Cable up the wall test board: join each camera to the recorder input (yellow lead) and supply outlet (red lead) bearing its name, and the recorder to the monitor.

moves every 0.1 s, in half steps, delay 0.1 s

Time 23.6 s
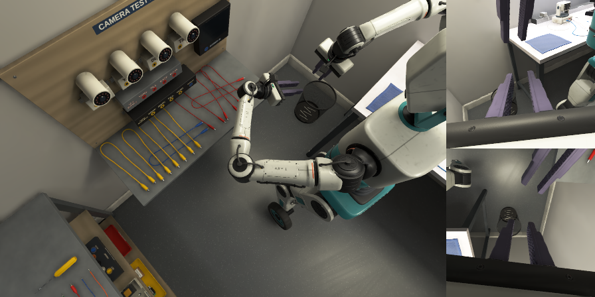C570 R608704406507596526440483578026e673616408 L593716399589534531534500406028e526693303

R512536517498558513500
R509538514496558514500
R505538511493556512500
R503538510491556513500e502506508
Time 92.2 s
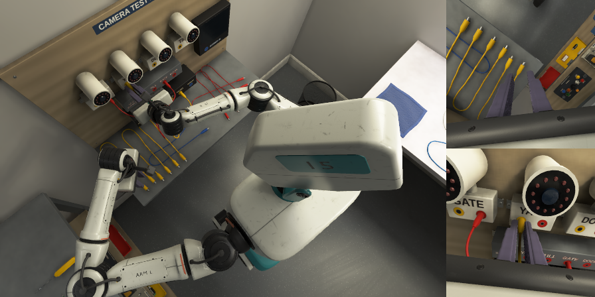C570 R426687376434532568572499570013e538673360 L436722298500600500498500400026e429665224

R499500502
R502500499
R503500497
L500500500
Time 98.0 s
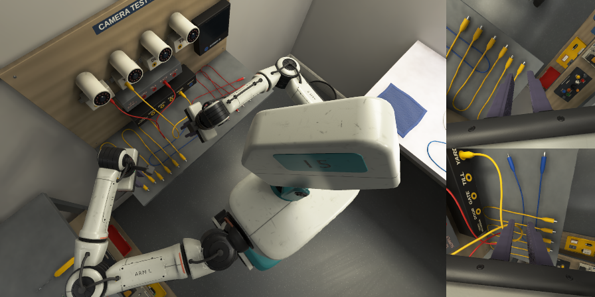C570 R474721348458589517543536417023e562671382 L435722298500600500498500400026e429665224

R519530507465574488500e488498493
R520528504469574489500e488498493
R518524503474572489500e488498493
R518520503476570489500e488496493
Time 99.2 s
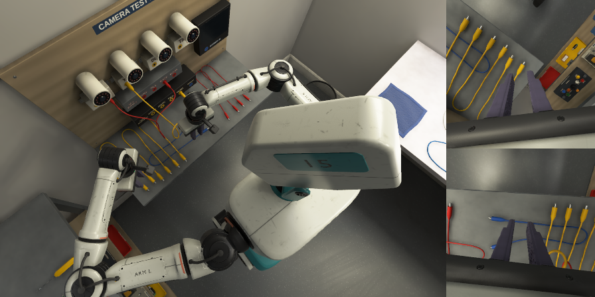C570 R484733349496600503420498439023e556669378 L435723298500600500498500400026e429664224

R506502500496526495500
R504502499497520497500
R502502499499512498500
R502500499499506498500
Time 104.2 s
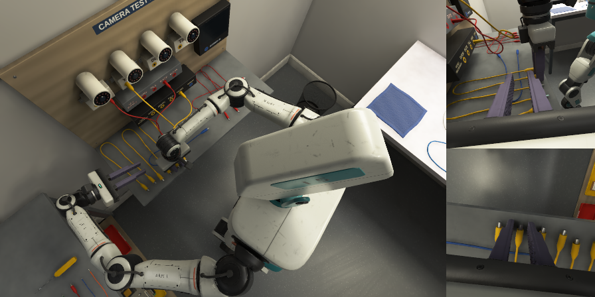C570 R464757321500600500427500432026e521682369 L433729314573534559563500422026e441691227

R500500500
hold
hold
hold
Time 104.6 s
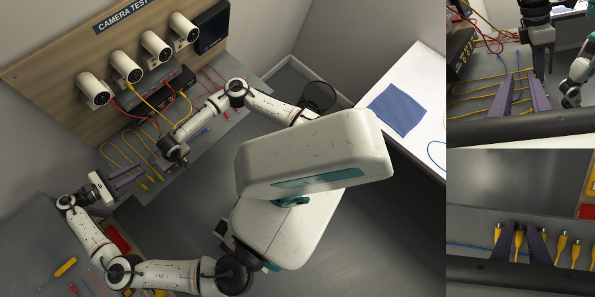C570 R464757321500600500427500432014e521683369 L433729314573534559563500422026e441691227

hold
R500496500e498488501
R498478501500496500500e499480502
R496460501500488500500
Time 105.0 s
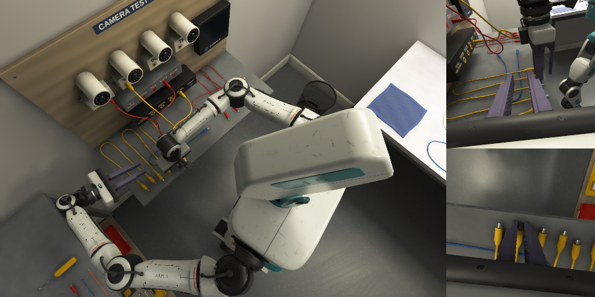C570 R464757321500600500427500432012e521682369 L433729314573534559563500422026e441691227

R490458503500472500500
R483464505500458500500
R481472506500450500500
R481476508500448500500 L501502502
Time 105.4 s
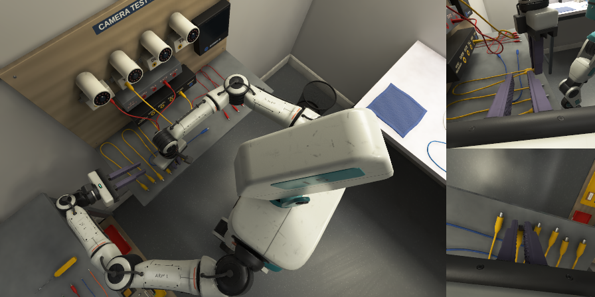C570 R462749322500600500442500419012e520677368 L433729314573534559563500422026e441691227

R481478508500448500500 L511504509e499496498
R481482506501448502500 L522508518e499496496
R479486506501444502500 L531512526
R479488506500440500500 L537516531
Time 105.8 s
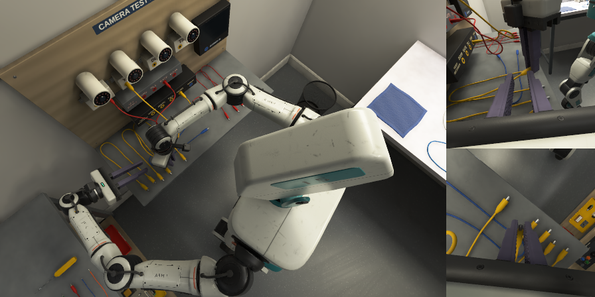C570 R458744323500600500477500403012e519675367 L436730316573534559563500422026e440690226

R480490508500438500500 L531514526
R479494506501436502500e492492488 L523510520
R479494506501436502500e492488488 L512504511
R479494506501438502500 L505502503
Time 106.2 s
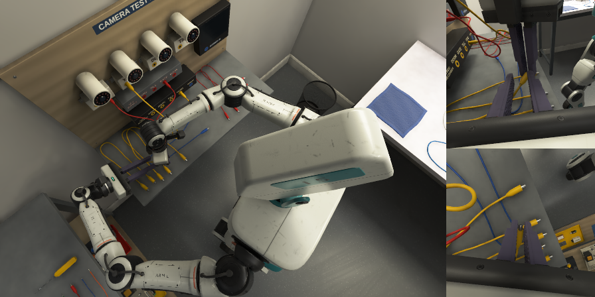C570 R453742325500600500523500403012e517674364 L442733321573534559563500422026e441692226

R483496505500448500500
R487498506500462500500
R495500504500478500500
R498500501
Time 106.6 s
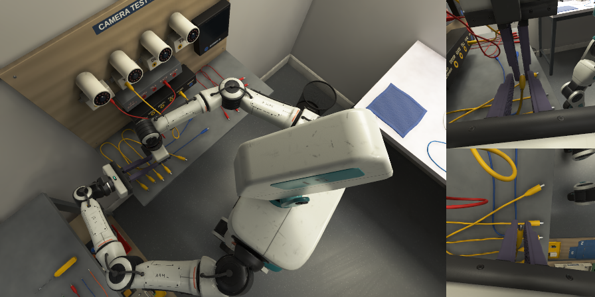C570 R449741326500600500558499419012e516673361 L443733321573534559563500422026e441693226

hold
hold
L503512503499502502500
L506524505495504506500
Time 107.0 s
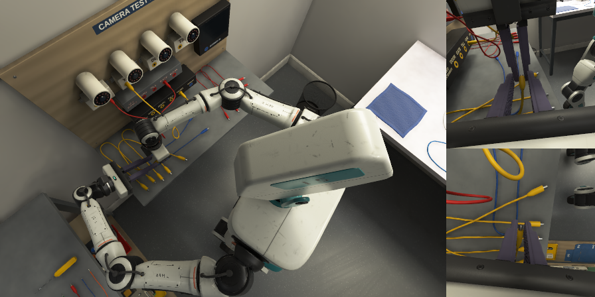C570 R449741326500600500561500421012e516673361 L443733321573535559563500422026e441693226

L508528506495504506500
L508524506497502505500
L508520506
L507514504
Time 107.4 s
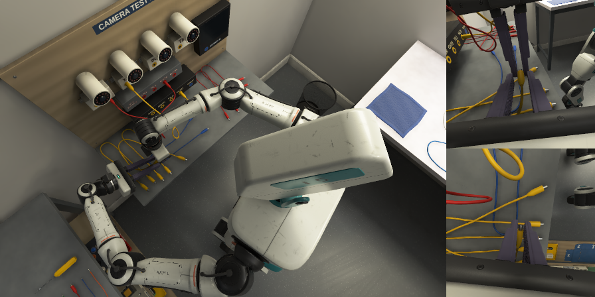C570 R449741326500600500561500421012e516673361 L444739323573539556561500421026e441694228

hold
L502502499498500501474
hold
L498500501500500500500
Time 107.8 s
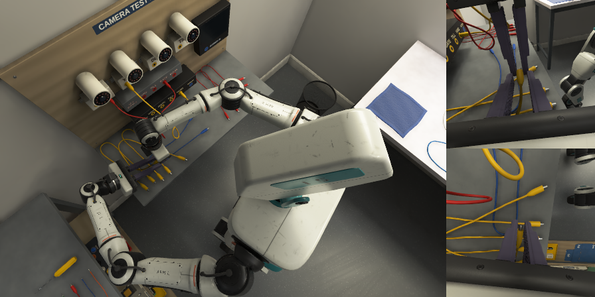C570 R449741326500600500561500421012e516673361 L445740323573539556561500421026e442694228

hold
L500500500
hold
hold
hold
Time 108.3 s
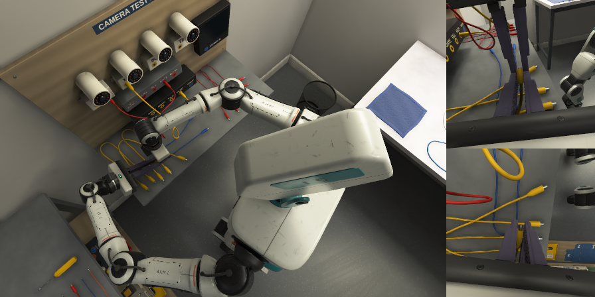C570 R449741326500600500561500421012e516673361 L445740323573539556561500421013e441694229

R500500500500500500513
hold
hold
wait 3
R507492504500502500500
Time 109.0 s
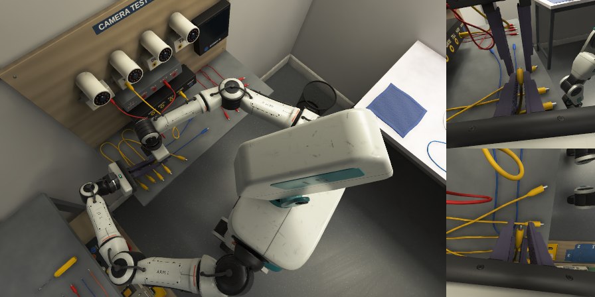C570 R449741326500600500561500421025e516673361 L445740323573539556561500421013e442694229

R519480513500504500500
R531480518500518500500
R539496511500542500500
R541510504500556500500e521500533
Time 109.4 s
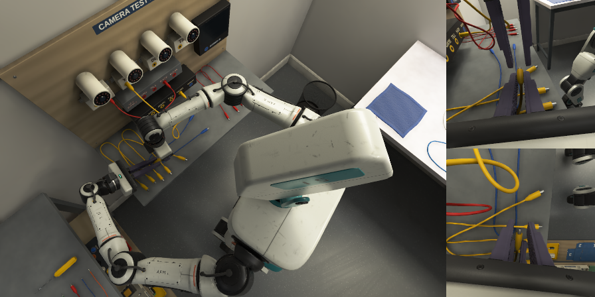C570 R453738328500600500556500417025e518671366 L445740323573539556561500421013e442694229

R542514502499562498500
R542514502499564498500
R542516502499564498500
R540518502500562500500
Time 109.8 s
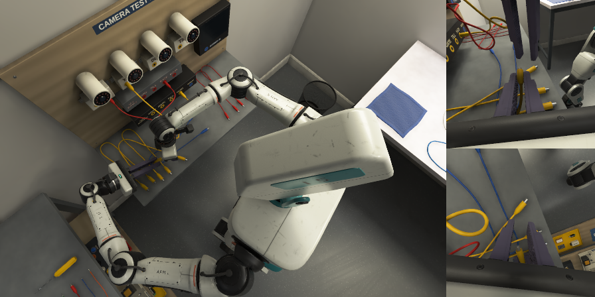C570 R462740329500600500514500401025e523672373 L445740323573539556561500421013e442694229

R542522502500560500500
R534528500499548498500
R519536500499530498500e509516508
R508534500499514498500e502512501
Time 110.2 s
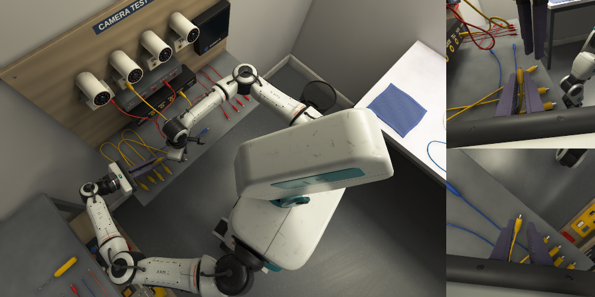C570 R471745329500600500472500404025e528676378 L445740323573539556561500421013e442694229

Re500504500
hold
hold
hold
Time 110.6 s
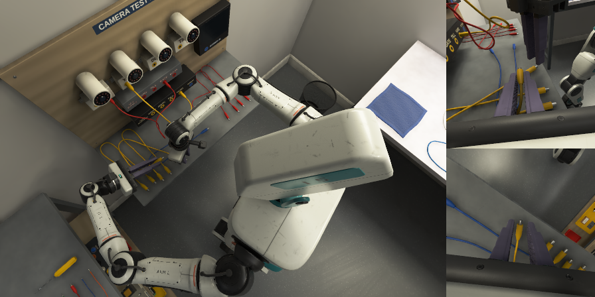C570 R472750329500600500466500406025e528677378 L445740323573539556561500421013e442694229

R500512500
R500526500
R500528500500502500500
R500524500
